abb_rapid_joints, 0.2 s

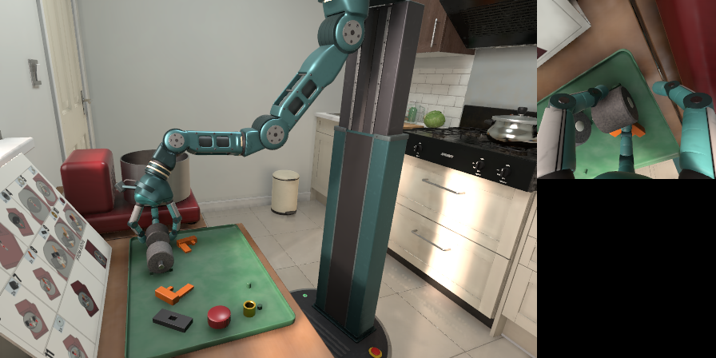R joints 15 31 62 22 -59 144, 601 -102 40, 0 0 -100, -97 -26 0, 70, tips 0 -39 153, 45 26 152, -35 20 156. Torso joints 704. Base. Camera 824 664 445, -58 -75 -31, -80 60 4
MoveAbsJ [15.0,31.0,61.6,22.2,-58.6,144.1], vmax, fine, tool0;
g_MoveTo 70.3;
Set_thumb [0.0,-39.0,152.9];
Set_index [44.5,25.7,152.1];
Set_middle [-34.6,20.0,156.0];
Set_torso [703.6];
Set_base [0.0,0.0,0.0];

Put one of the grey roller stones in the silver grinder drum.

MoveAbsJ [15.0,30.8,62.5,22.0,-59.2,144.4], vmax, fine, tool0;
g_MoveTo 55.7;
Set_thumb [0.0,-26.9,150.0];
Set_index [44.7,26.2,152.1];
Set_middle [-23.1,13.0,153.3];
